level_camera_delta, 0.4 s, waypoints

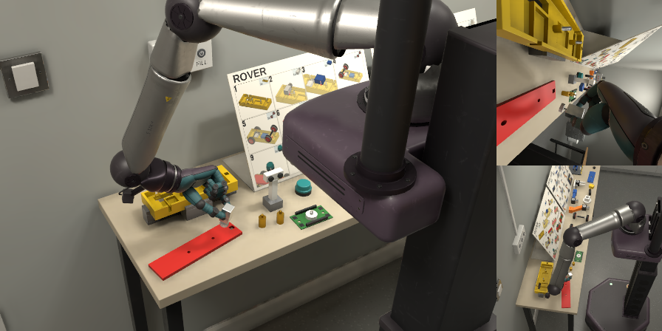R -58 791 961, 70 66 -28, 38 0 93, 9, tips 15 30 124, 15 63 125, 7 45 62, -10 43 56, -22 42 51. Base. Camera 884, 0 57 82, 100 1 0

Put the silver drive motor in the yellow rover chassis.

R458492530524525547491t501518494i502483494m500500500r500500500l501500501 B500500500
